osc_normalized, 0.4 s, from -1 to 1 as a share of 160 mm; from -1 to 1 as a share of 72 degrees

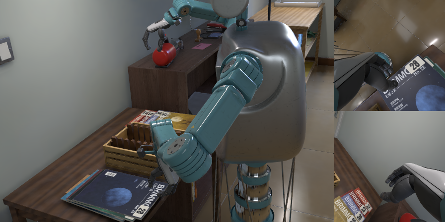R 441 -378 392, 17 0 -99, 99 0 17, 30, tips 15 24 125, 21 69 126, 4 69 126. L 328 246 76, 56 -17 -81, 78 -23 59, 26, tips 15 -27 125, 21 -67 126, 4 -67 125. Base. Camera 61 1285 842, 18 -89 -41, -98 -17 -6

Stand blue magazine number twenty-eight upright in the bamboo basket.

[0.000, 0.000, 0.000, 0.000, 0.000, 0.000, 0.37, 0.000, 0.000, 0.000, 0.000, 0.000, 0.000, 0.000, 0.000, 0.000, -0.009, 0.003, -0.106, 0.000, 0.000, 0.000, 0.46, 0.000, 0.000, 0.000, 0.000, 0.000, 0.000, 0.000, 0.000, 0.000, 0.000, 0.000, 0.000]
